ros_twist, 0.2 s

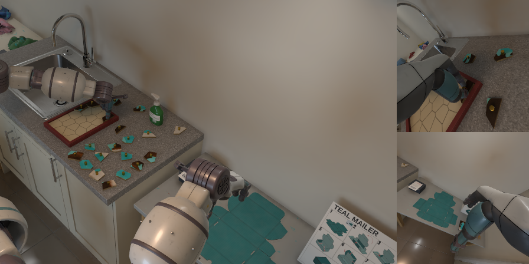R 606 -571 1354, 0 0 -100, 100 0 0, 119, tips 21 -14 152, 30 130 154, 6 130 155. L 843 375 963, 1 0 -100, -46 -89 0, 0, tips 21 -41 153, 24 -70 155, 9 -54 85. Base. Camera -17 -980 2286, 57 49 -66, 71 -70 10

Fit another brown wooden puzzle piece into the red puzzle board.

right_twist: {linear: {x: 0.000, y: 0.000, z: 0.000}, angular: {x: 0.00, y: 0.00, z: 0.00}}
right_gripper: {position: 0.119}
right_thumb: {thumb_x: 0.000, thumb_y: 0.000, thumb_z: 0.000}
right_index: {index_x: 0.000, index_y: 0.000, index_z: 0.000}
right_middle: {middle_x: 0.000, middle_y: 0.000, middle_z: 0.000}
left_twist: {linear: {x: 0.003, y: -0.007, z: -0.011}, angular: {x: 0.00, y: 0.00, z: 0.00}}
left_gripper: {position: 0.000}
left_thumb: {thumb_x: 0.000, thumb_y: 0.000, thumb_z: 0.000}
left_index: {index_x: 0.000, index_y: 0.000, index_z: 0.000}
left_middle: {middle_x: 0.000, middle_y: 0.000, middle_z: 0.000}
cmd_vel: {linear: {x: 0.000, y: 0.000}, angular: {z: 0.00}}
